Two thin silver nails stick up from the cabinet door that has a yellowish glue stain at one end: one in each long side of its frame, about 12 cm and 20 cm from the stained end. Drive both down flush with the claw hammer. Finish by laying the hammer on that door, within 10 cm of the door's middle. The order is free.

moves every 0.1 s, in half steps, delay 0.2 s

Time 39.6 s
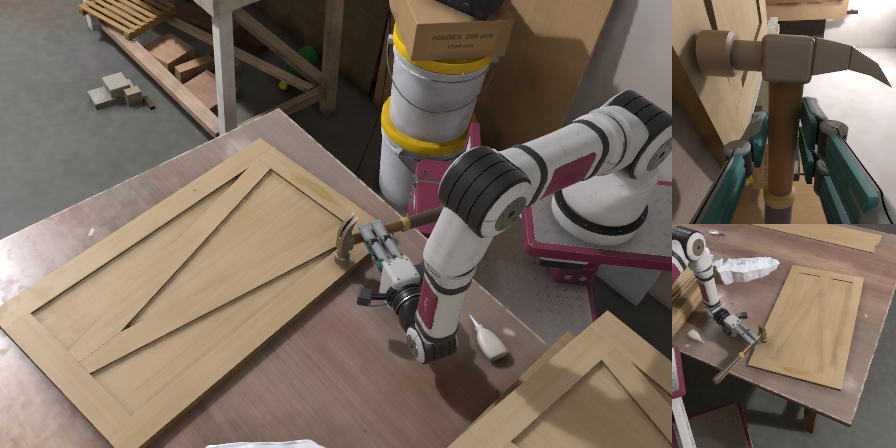C548 R537763481461501592501400501024e566675426

R503538490498500498500e493532490
R492342527529500514500e528422506
R499456508502500500500e507468508
R515648477471502488500e472580496
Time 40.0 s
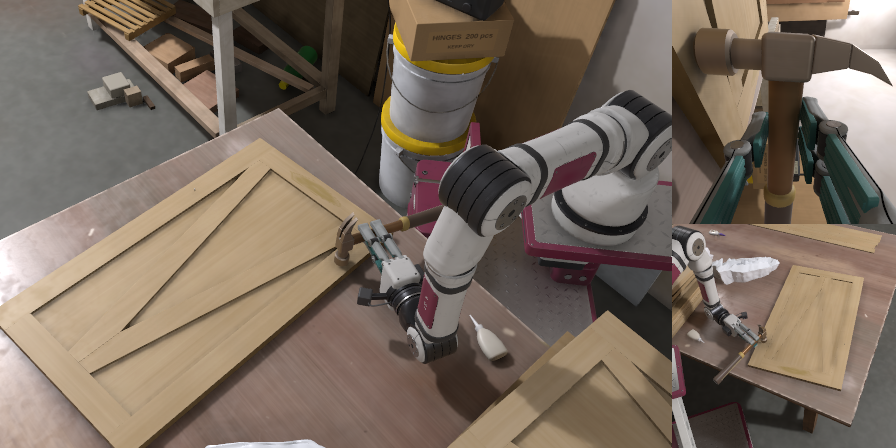C548 R536756482461497592501400497024e568666427

R505540492498500498500e491538491
R488332527531498514500e532414506
R485376511508500503500e525404520
R492522476479502491500e501484510
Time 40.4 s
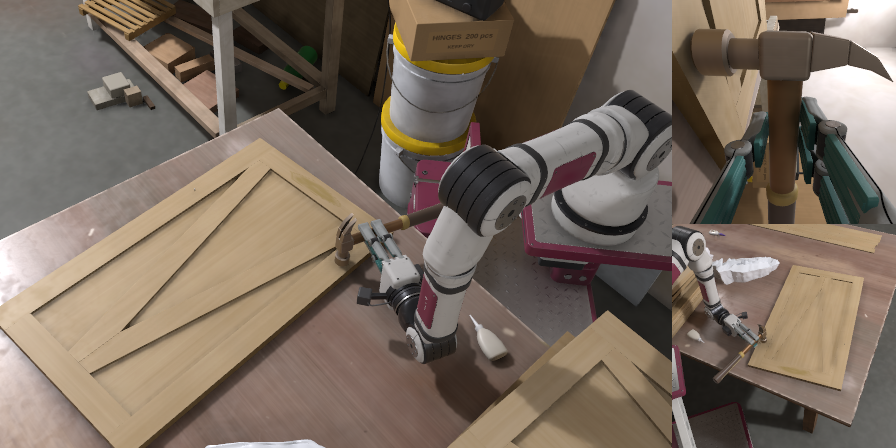C548 R536756482461498592501400498024e568666427

R496566468479502491500e488522501
R499526488
hold
hold
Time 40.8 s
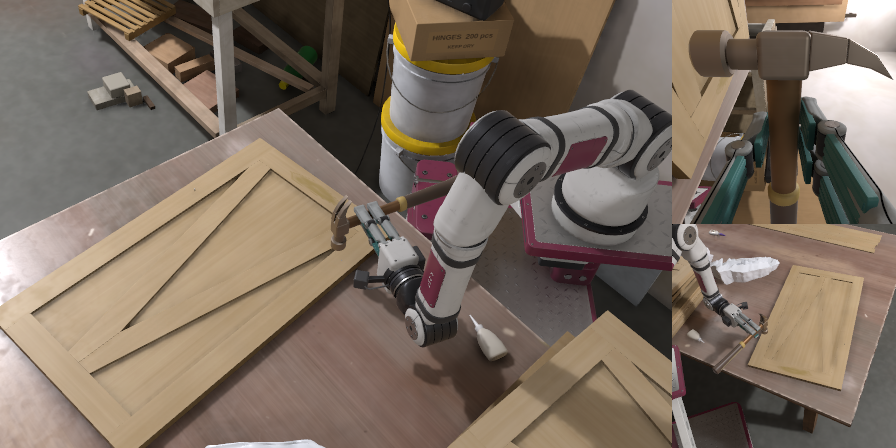C548 R534754479462506592498400505024e568664429

R459494523
R417494544
R397494555502504502500
R399496553e461522545
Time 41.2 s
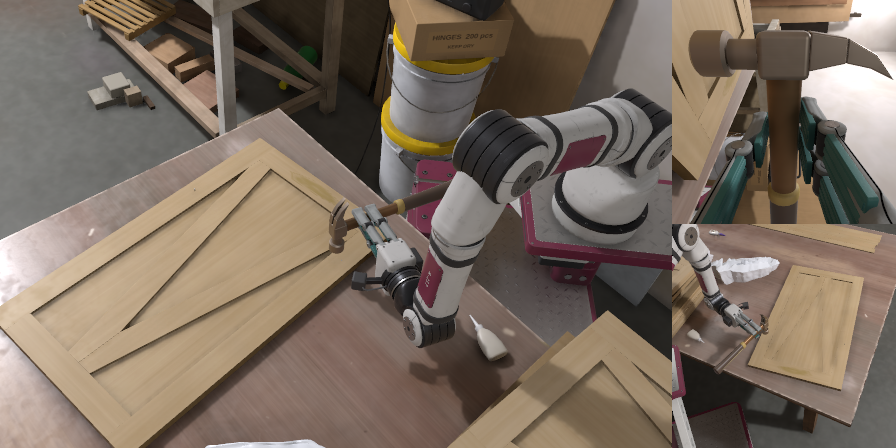C548 R528754482462506592497400505024e565665433

R399496553
R399494553
R399492555
R401494555e469526546
